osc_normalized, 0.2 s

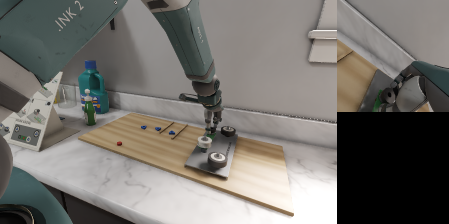R 704 2 73, 10 0 -100, 100 -2 10, 27, tips 15 18 124, 15 76 125, 6 43 74. Base. Camera 83 -232 362, 76 55 -34, 59 -80 3

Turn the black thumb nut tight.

[0.006, 0.001, 0.013, 0.002, -0.104, 0.005, 0.44, 0.000, 0.000, 0.000, 0.000, 0.000, 0.000, 0.000, 0.000, 0.000, 0.000, 0.000, 0.000]
